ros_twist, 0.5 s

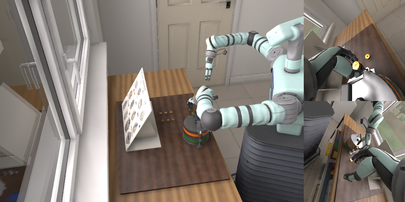R 429 -225 1015, 1 0 -100, 8 100 0, 48, tips 13 9 105, 20 69 106, 5 69 105. L 472 20 929, -1 0 -100, -76 65 1, 28, tips 14 -19 104, 20 -59 105, 5 -60 105. Base. Camera 280 1259 1954, 26 -75 -61, -95 -30 -4

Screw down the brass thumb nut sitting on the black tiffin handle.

right_twist: {linear: {x: 0.000, y: -0.001, z: 0.000}, angular: {x: 0.00, y: 0.00, z: 0.00}}
right_gripper: {position: 0.048}
right_thumb: {thumb_x: 0.000, thumb_y: 0.000, thumb_z: 0.000}
right_index: {index_x: 0.000, index_y: 0.000, index_z: 0.000}
right_middle: {middle_x: 0.000, middle_y: 0.000, middle_z: 0.000}
left_twist: {linear: {x: 0.001, y: -0.001, z: 0.000}, angular: {x: 0.01, y: -0.01, z: 1.83}}
left_gripper: {position: 0.021}
left_thumb: {thumb_x: -0.002, thumb_y: -0.008, thumb_z: 0.000}
left_index: {index_x: 0.000, index_y: 0.008, index_z: 0.000}
left_middle: {middle_x: 0.000, middle_y: 0.007, middle_z: 0.000}
cmd_vel: {linear: {x: 0.000, y: 0.000}, angular: {z: 0.000}}
